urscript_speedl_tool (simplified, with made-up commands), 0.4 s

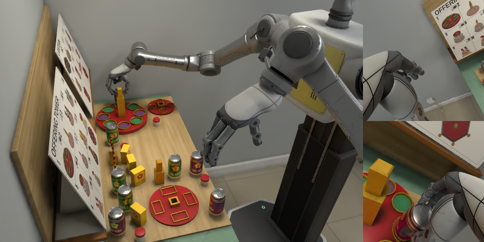R -284 826 1383, 0 100 -5, -100 0 -8, 48, tips 13 17 134, 26 82 136, 7 81 136, -11 46 60. L 123 433 516, 0 100 0, 90 0 43, 104, tips 9 10 133, 25 -112 135, 7 -113 135, -11 -113 131. Base. Camera 948, 2 59 81, 100 -4 0

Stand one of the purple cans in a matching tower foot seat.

right: speedl(in_tool([0.000, 0.000, 0.000, 0.00, 0.00, 0.00]), a=5)
right: rq_move(111)
right: set_thumb([-0.003, -0.018, -0.001])
right: set_index([0.000, 0.017, 0.000])
right: set_middle([0.000, 0.018, 0.000])
right: set_ring([0.000, -0.001, 0.007])
left: speedl(in_tool([0.000, 0.000, 0.000, 0.00, 0.00, 0.00]), a=5)
left: rq_move(0)
left: set_thumb([0.000, 0.000, 0.000])
left: set_index([0.000, 0.000, 0.000])
left: set_middle([0.000, 0.000, 0.000])
left: set_ring([0.000, 0.000, 0.000])
set_base([0.000, 0.000, 0.000])
